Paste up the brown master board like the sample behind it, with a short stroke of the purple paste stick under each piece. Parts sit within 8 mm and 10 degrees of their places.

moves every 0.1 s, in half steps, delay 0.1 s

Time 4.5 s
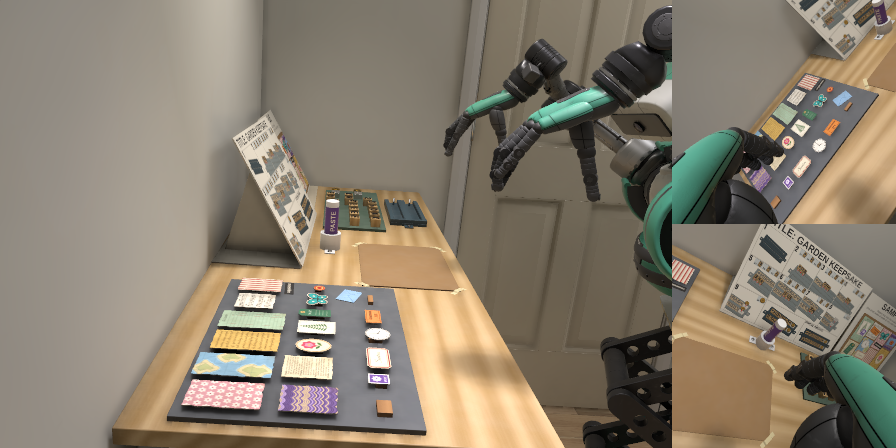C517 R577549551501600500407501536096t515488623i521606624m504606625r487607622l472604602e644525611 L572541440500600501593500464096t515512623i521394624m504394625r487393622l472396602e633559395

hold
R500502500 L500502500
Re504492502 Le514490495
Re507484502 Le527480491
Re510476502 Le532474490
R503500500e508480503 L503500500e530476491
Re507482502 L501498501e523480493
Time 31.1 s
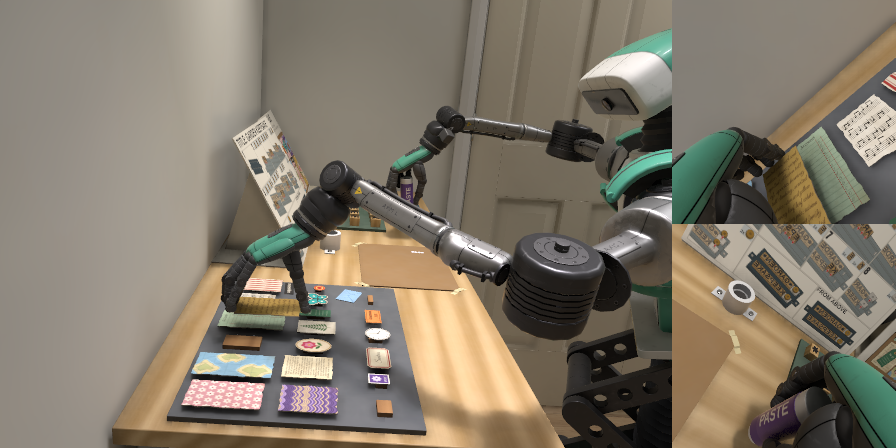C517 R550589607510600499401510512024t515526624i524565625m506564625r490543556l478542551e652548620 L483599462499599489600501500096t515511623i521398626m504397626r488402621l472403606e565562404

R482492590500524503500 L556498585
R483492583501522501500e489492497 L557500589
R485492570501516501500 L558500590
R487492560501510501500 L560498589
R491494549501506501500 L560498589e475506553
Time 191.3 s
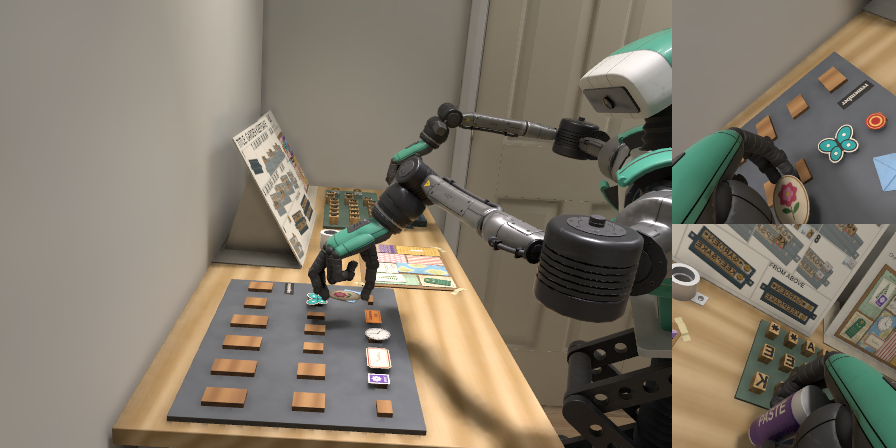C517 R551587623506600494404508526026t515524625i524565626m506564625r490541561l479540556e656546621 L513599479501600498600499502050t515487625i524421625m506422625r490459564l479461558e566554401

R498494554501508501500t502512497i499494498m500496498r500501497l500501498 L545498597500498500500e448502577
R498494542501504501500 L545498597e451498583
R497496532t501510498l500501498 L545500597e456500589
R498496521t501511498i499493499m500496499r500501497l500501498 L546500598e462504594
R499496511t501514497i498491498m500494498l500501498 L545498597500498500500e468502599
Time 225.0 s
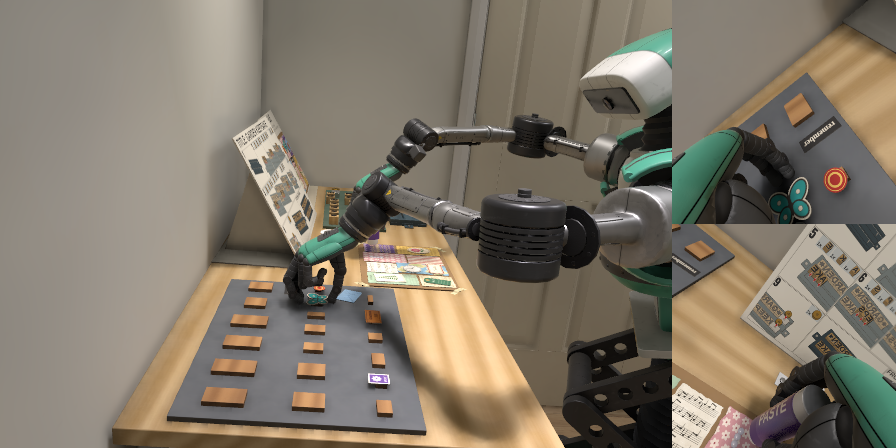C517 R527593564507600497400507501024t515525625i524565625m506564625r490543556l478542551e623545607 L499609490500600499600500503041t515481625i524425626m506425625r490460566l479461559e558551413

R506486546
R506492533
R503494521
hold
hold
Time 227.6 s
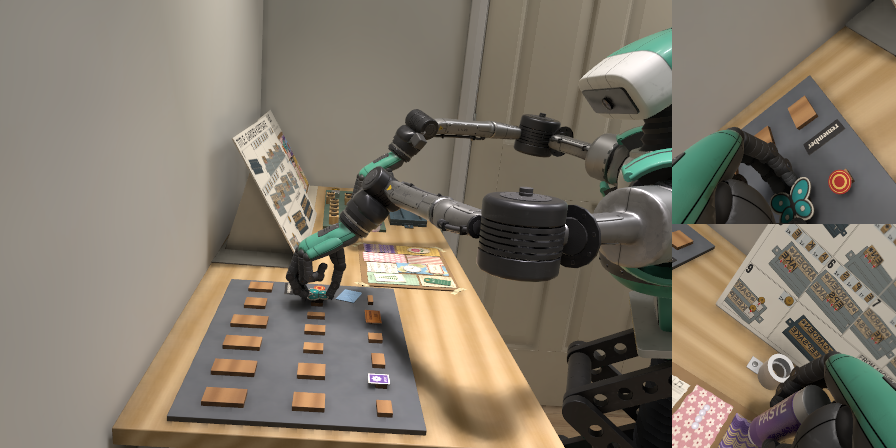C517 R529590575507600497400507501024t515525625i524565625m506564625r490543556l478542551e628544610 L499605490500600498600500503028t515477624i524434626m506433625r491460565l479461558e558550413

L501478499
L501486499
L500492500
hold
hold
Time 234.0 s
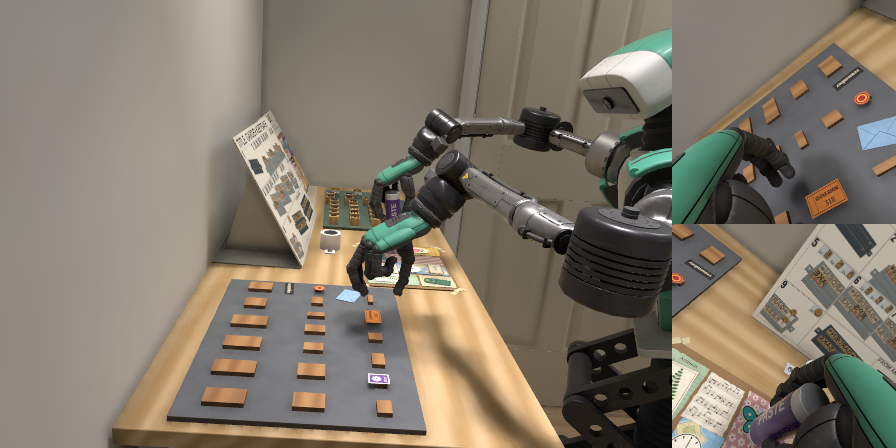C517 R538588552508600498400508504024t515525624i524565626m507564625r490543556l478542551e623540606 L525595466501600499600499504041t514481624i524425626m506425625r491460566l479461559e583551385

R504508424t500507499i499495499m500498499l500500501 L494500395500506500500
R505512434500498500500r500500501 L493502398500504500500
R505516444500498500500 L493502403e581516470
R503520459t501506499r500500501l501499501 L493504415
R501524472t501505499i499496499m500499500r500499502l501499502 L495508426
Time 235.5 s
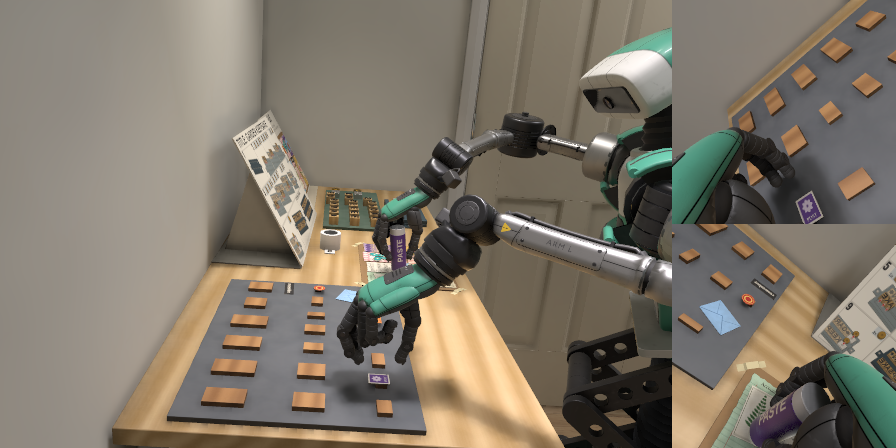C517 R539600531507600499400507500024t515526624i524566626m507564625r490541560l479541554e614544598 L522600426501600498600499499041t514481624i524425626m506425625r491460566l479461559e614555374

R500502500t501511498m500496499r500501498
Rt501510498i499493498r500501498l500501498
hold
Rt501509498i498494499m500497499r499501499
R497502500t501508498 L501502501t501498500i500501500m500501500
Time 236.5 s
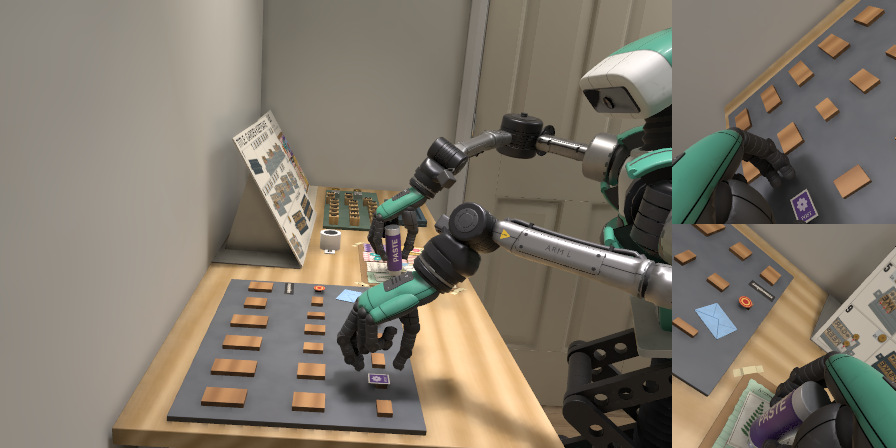C517 R535600531508600499400508500025t515525624i524565626m507564625r490543557l479542552e612544596 L522604427501600498600499499038t515479624i524426626m506426625r491460566l479461559e614555374

R486496499t502513498l500500499 L500522500
R494490500m500495498 L500514500e500506500
R500480503t501511498m500496498 L500508500
R502466511t501508498i498494498
R504462526t501506498i499495498m500498499r500500501l500499501
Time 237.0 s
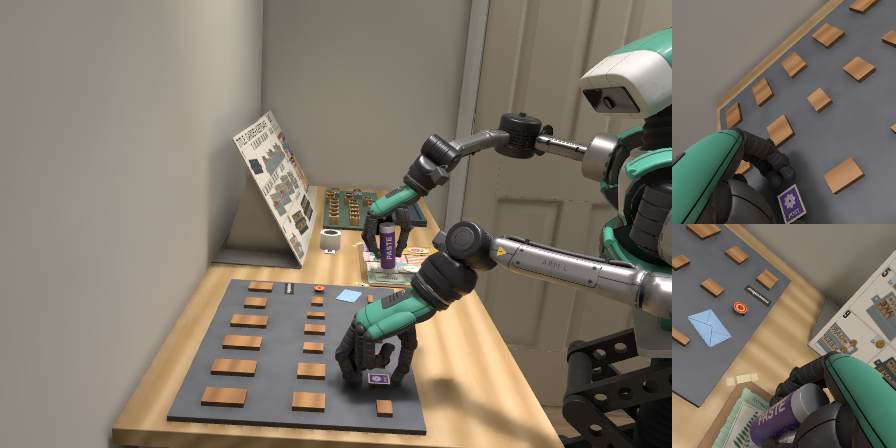C517 R533598531508600499400508500024t515526625i524565626m507564625r490543556l478542551e612543596 L522608427500600498600500499038t515480624i524427626m506426625r491460566l479461559e613555374

R508466544t501505499i499496499m500499500r500500502l501499502 Li499500500
R509474554r500499503l501499503
R509482551t501511498i499494499m500497499 Lt500501500
R507490540t501513497i499492498m499495498r500500499l501500500 Lt500501500
R504494526t501512497i499493498m499496498l500501498
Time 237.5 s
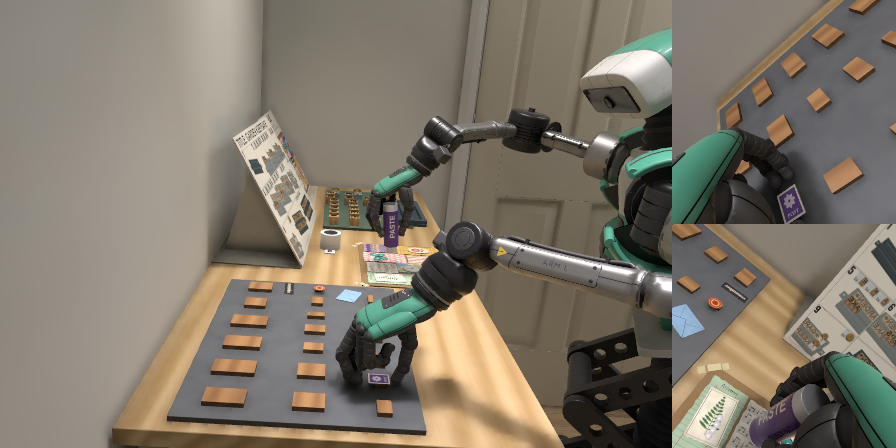C517 R535590542507600498400507500025t515525625i524566626m507564625r490542559l479541553e618541602 L522608427500600499600500499038t515479624i523427625m506426625r491460566l479461559e613555374

R502496514t501510498
Rt501509498m500497499r500501498 Li500499500
Ri499494498r500501499
Rt501509498
hold
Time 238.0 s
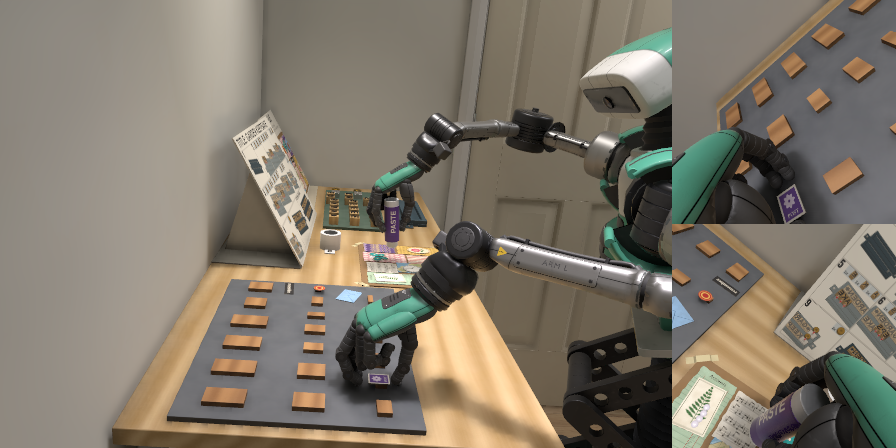C517 R536589546507600498400507500024t515525625i524565625m506564625r490543556l478542551e621541604 L522608427500600499600500499038t515479624i523427625m506426625r491460566l479461559e613555374

Rt501510498 Lt500496500i500505500m500505500
Rt501511498i498493499m500496499 L501500499
Lt500495500m500505500
Rr500500499 L500500500t500496500i500506500m500505500
Rt501509498i499493498m500497499 Lt500496500i500506500
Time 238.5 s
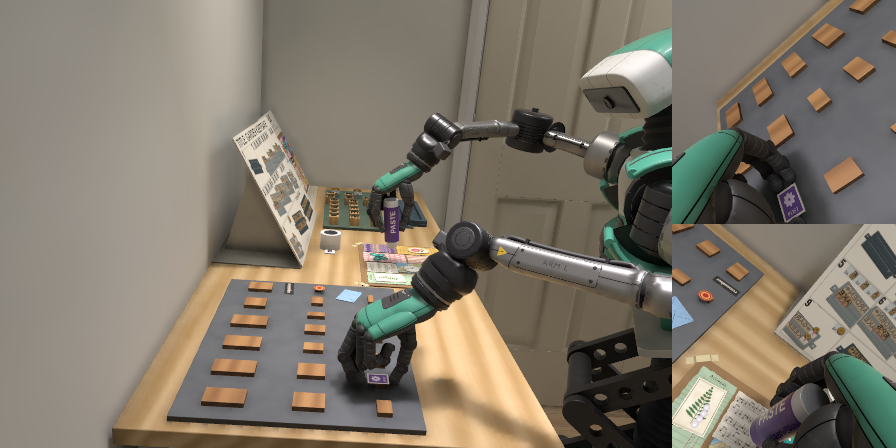C517 R536589546508600498400508500024t515526625i523566626m506564625r490543556l478542551e621541604 L522608427500600498600499499029t515475624i524430626m506432625r491460566l479461559e613555374

Rt501507498i499494498m500498499 Lt500496500m500503500
Rt501506499i500495499m500499500r500500501l500499501 Lt500499500i500501500m500500499
Rt501505499i500496499r500499503l501499502 Li500500499r500500499l500500499
Rt501508499 L501500499
Rt501507499m500498499
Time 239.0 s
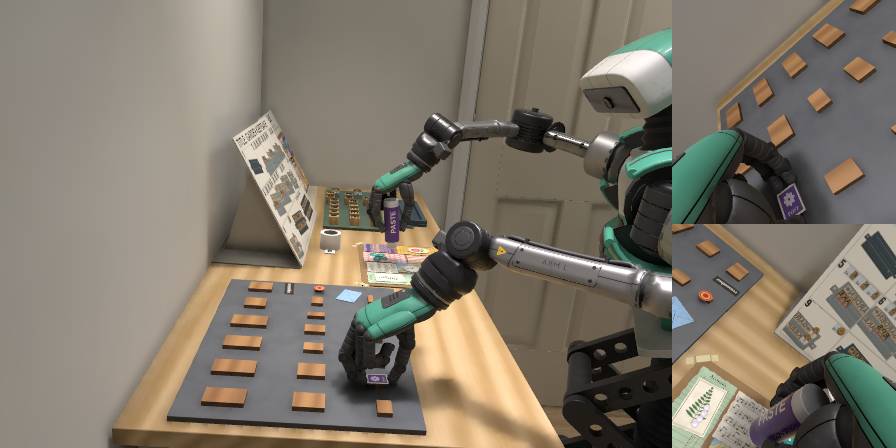C517 R536589546507600498400507500025t515525625i524565626m506564625r490542557l478541552e621541604 L522608427501600498600499499027t515475625i524432626m506433625r491460566l479461559e613555374

Rt501506499 L500498500
Rt500505499m500499499r500500501l500500501
Rt500504499i499496499 Lr499500499
Rr500499502l500499502 L500498500
Rt501505499 L500496500
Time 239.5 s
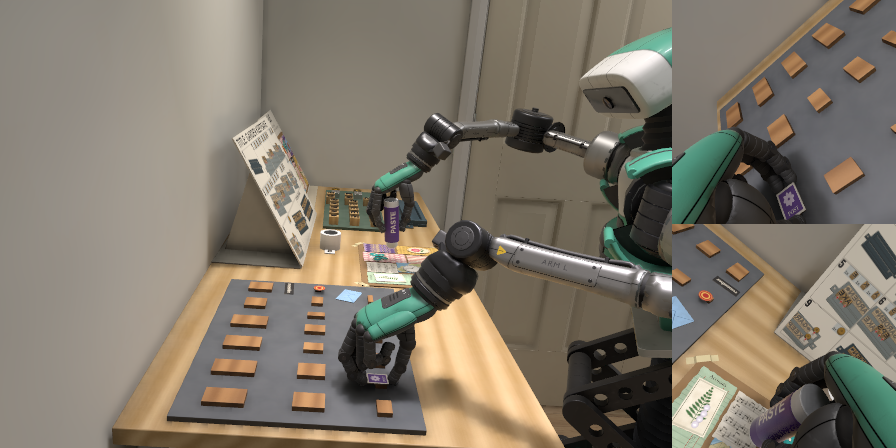C517 R536589546508600498400508500025t515525625i524565626m506564625r490542560l478541554e621541604 L522608427501600498600499499027t515475625i524432625m506433625r490460565l478461558e613555374

Rt501508499i499495499m500498500 L500494500
Rt501510498m500497499r500501499l500501499 L500490500
Ri499494498r500501498l501501498 L503484500
Rt501507498i499494498r500501497 L503478500
Rt501506499i499495499m500498500l500500499 L501474499
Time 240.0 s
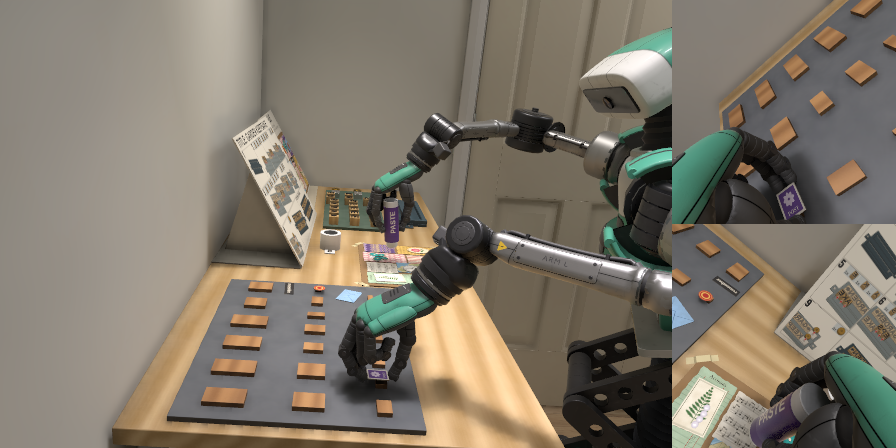C517 R536589546508600498400508500024t515526625i524566626m506564625r490542560l478541554e621541604 L522606427501600498600499499027t515475625i524432625m506433625r490460564l478461558e614555374

Rt501506499m500499500r499500500 L500476500
Rt501510498i499494498m500497499 L500482500
Rt501509498i499494498r500500499l500501499 L500488500
Rt501507498i499495498m500498499
Ri499495499r500500499
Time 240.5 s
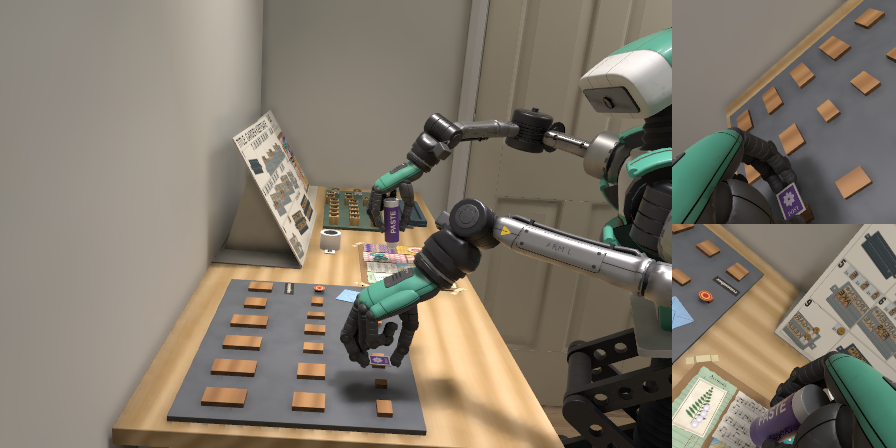C517 R536589546508600498400508500024t515525625i524565626m506564625r490542558l478541553e621541604 L522601427501600498600499499027t515475625i524432625m506433625r490460564l478461558e614555374

Rt501509498i499494499m500498499
Rt501513497i499493498m500496498r500501499
R500498503t501516496i499491497m500494498l501500499 L500496503
R499498511 L501492507
R499496523r500500499l500500499 L505490517
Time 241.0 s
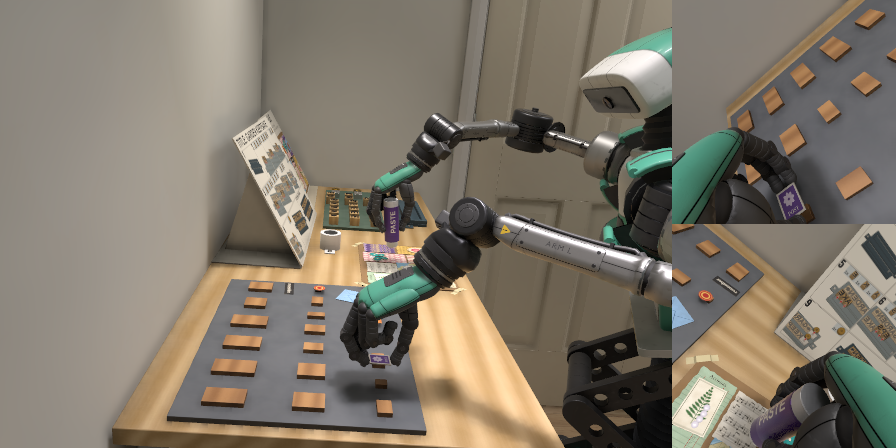C517 R536589546508600499400508500024t515526624i524565625m506564625r490543557l478541552e621541604 L522600427501600498600499499027t515475625i524432625m506433625r490460564l478461558e613555374

R498496537e516496512 L507492531
R496494552499502501500 L508494547
R494492565 L510496561
R495492575497500503500 L514498574500502500500
R495490580 L516498589500506500500
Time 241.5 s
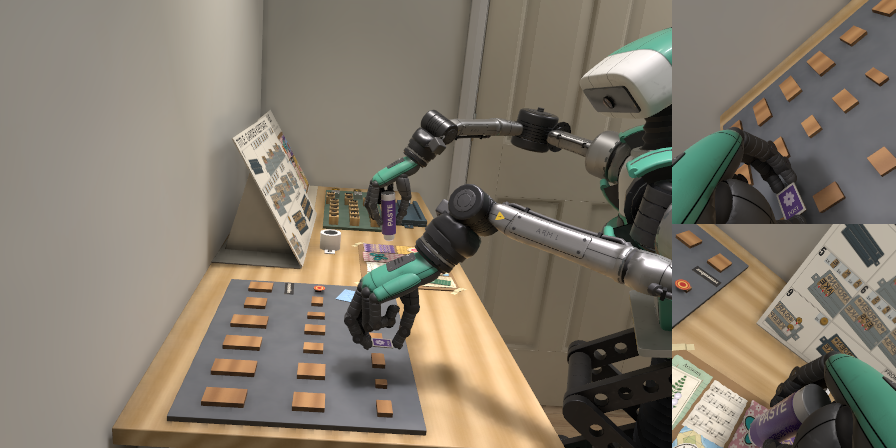C517 R535588557507600498400507501024t515526624i524565625m506564625r490543556l478541551e626541608 L524599437501600498600499499027t515475625i524432625m506433625r490460564l478461558e607554375

R494490576498500504500 L517498598500508500500
R494490568t502514497m500495498 L518498603500508500500
R496494555 L519498604500508500500
R495494545 L521500606500510500500
R497496532 L518500606500510500500e412486561
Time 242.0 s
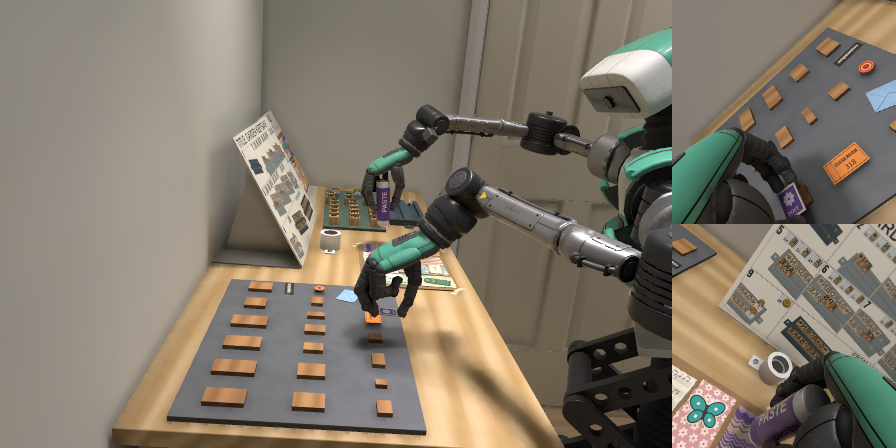C517 R533586576505600496400505501024t515526624i524565625m506564625r490543556l478541551e633543613 L528598463501600498600499493027t515475625i524432625m506433625r490460564l478461558e587551383

R499496523t502513497i498492498 L518498606500510500500
R499498511m500496498 L518498606501510501500
Rt502512497i499493498 L519500604501510501500
Rm500496499 L519498604500510500500e435484589
Rt501512497 L519500604500510500500
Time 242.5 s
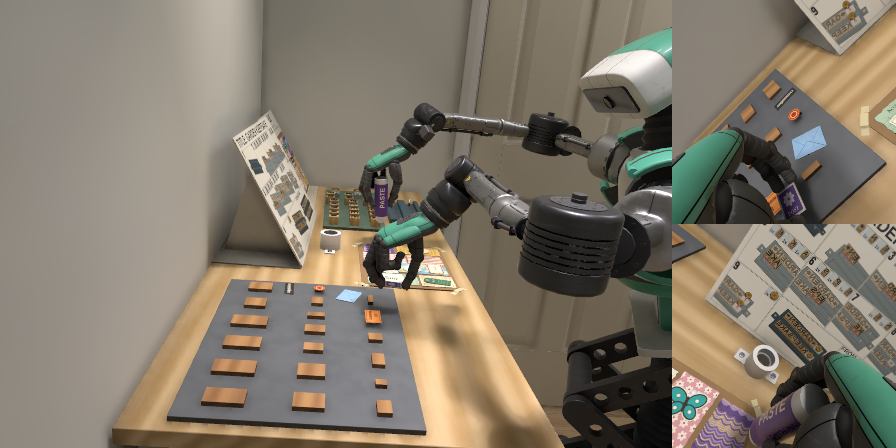C517 R533586581505600496400505501024t515526624i524565625m506564624r490543556l478541551e634544613 L533599495500600498598499483027t515475625i524432625m506433625r490460564l478461558e561547408

Rt501513497i499492498 L518500600501508501500
R501498501 L517504593503506500500
L514506584
Rt501512497 L514512574500504500500e479498578
L511516563
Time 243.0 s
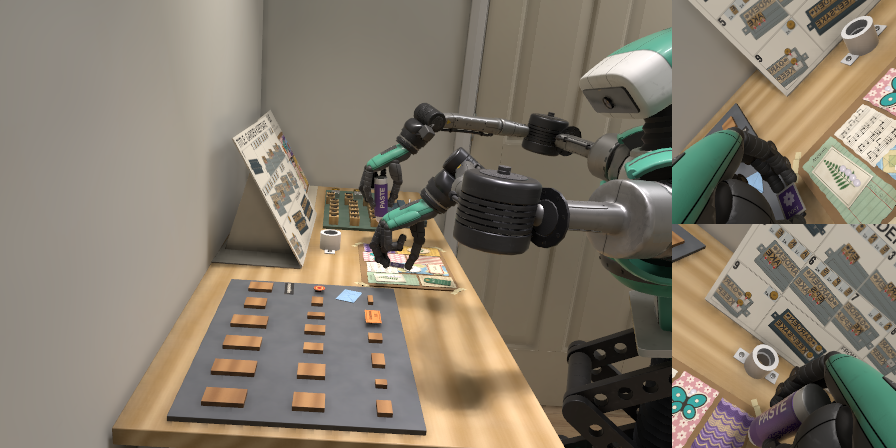C517 R533586582505600497400505501024t515526624i524565626m506564625r490543556l478541551e634544613 L538600520501600498597499477027t515475625i524432625m506433625r490460564l478461558e552547431

Rt501511498i498493498 L509522549
Rt501510498m500496498 L506526533
L502528517
Rm500497499 L501526504
L501518501
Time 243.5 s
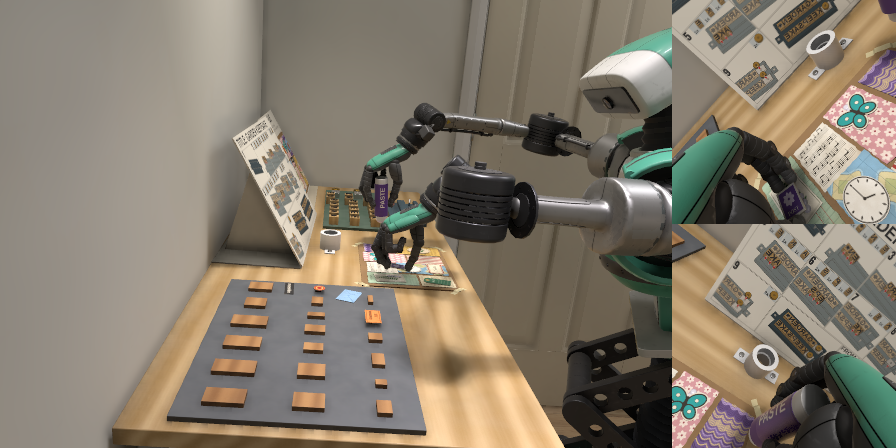C517 R533586582505600497400505501024t515525624i524565625m506564625r490543556l478541551e634544613 L539607530501600498597499476027t515475625i524432625m506433625r490460564l478461558e550550440

Rt501512497 L501510499
L501504499
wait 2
L500498500
Lt501500500
L500496500t500501500i500499500m500499500
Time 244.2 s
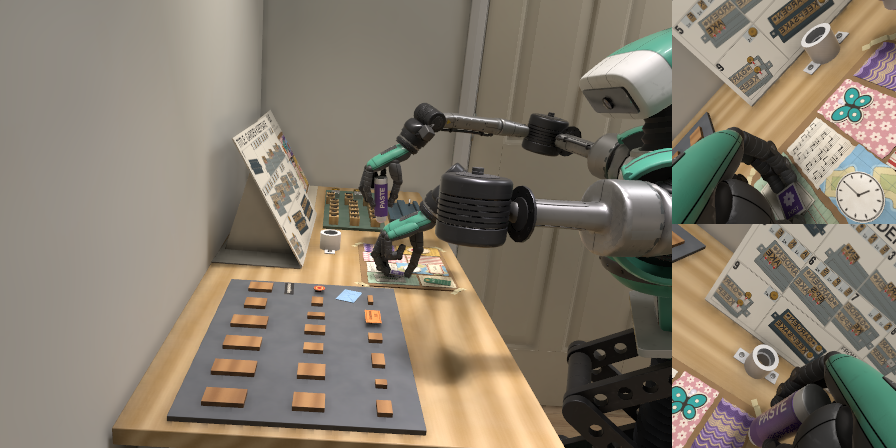C517 R533586582505600496400505501024t515526624i524565625m506564625r490543556l478541551e634544613 L539609530500600498597499476027t515475625i524432625m506433625r490460564l478461558e550550440

L500494500t500502500i500498500m500498500
L500490500t500503500i500497500m500497500
L501484499t500505500i500495500m500495500
L501474499i500497500r500500501l500500501
L500464494500498500500t500502500i500498500e502480493
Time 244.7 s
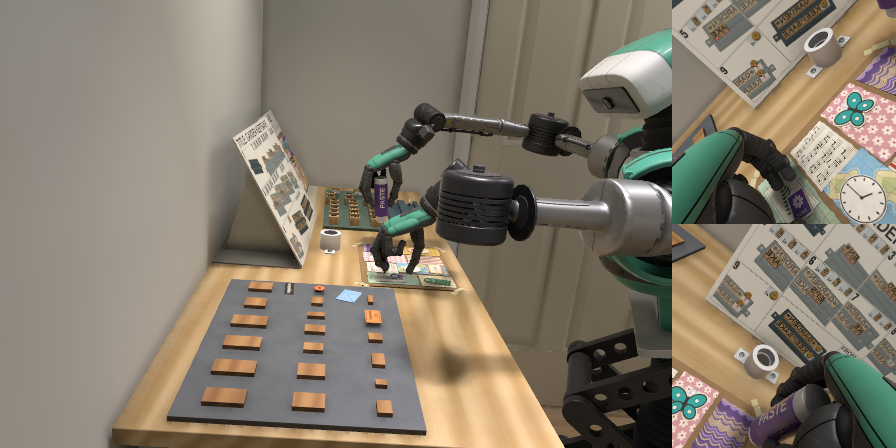C517 R533586582505600496400505501024t515526624i524565625m506564625r490543556l478541551e634544613 L539605530500600498597499476037t515480625i524427625m506428625r490460564l478461559e550549440

Rt501511498m500496498 L494460478500496500500m500499501r500500502e504476480
R500498497 L488460460500496500500
R500500492 L482468438500492500500l501500500
R499498484 L478474423500490500500
R500500473 L476484411500488500500
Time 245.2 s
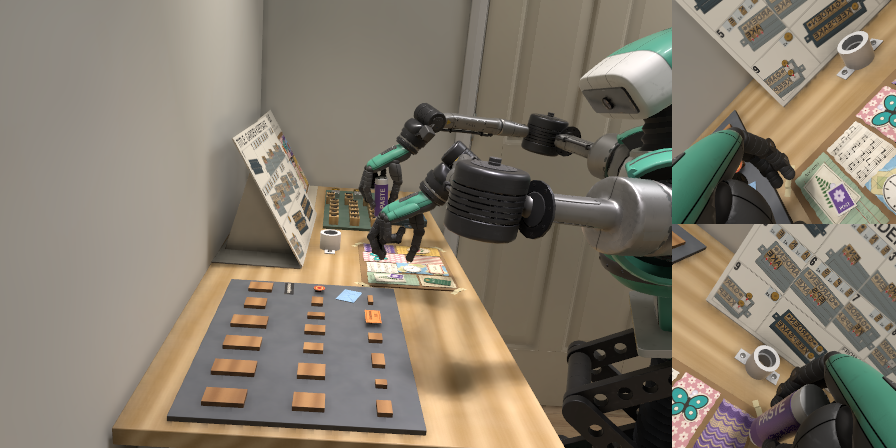C517 R533586580505600496400505501024t515525625i524565625m506564625r490543556l478541551e634544613 L535596517500600499598500482038t515480625i524427625m506427626r490460566l479461559e553545427

R502502460e490490492 L473490405500486500500e529500419
R501504448 L472496404499484499500e535500420
R500504438 L470500405499484499500e539502424
R501506426t501510498m500497499 L473504408499486499500
R501508421 L474504412500490500500
